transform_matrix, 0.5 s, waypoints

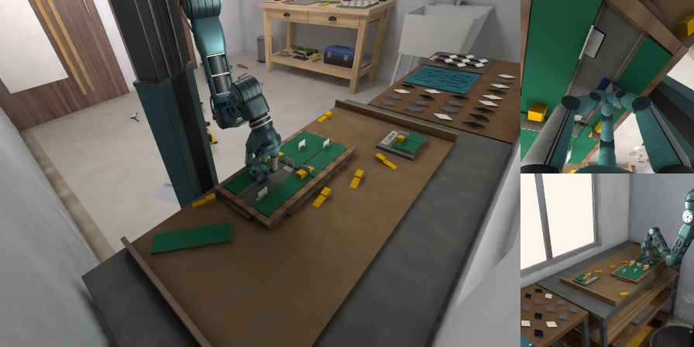R 320 -262 62, -14 8 -99, -87 46 16, 1, tips 0 -11 153, 7 4 152, -7 4 152. Base. Camera 521 -842 563, -26 72 -64, 96 28 -7
matrix: -0.472 -0.870 -0.139 0.320 -0.881 0.465 0.084 -0.262 -0.008 0.162 -0.987 0.062; gripper: 0.001; thumb: 0.000 -0.011 0.153; index: 0.007 0.004 0.152; middle: -0.007 0.004 0.152
base: 0.000 0.000 0.000

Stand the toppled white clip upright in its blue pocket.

matrix: -0.474 -0.805 -0.356 0.327 -0.880 0.432 0.197 -0.266 -0.005 0.406 -0.914 0.061; gripper: 0.000; thumb: 0.000 0.001 0.147; index: 0.000 -0.003 0.147; middle: 0.001 -0.004 0.147
